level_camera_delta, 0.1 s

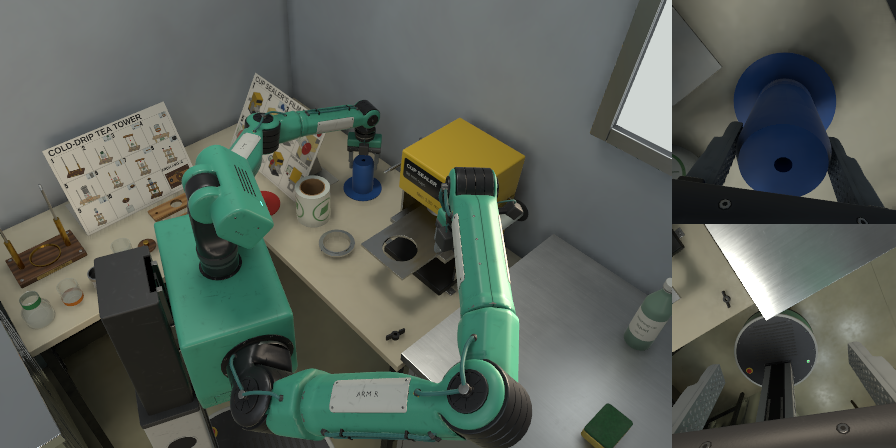R 226 878 741, 0 100 0, 35 0 -94, 110. L 87 1293 1551, -1 100 0, 100 1 -10, 72. Base. Camera 2152, 0 71 70, 100 0 0

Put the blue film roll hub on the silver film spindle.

R500500500500500500500 L500472500500500500490 B500500500
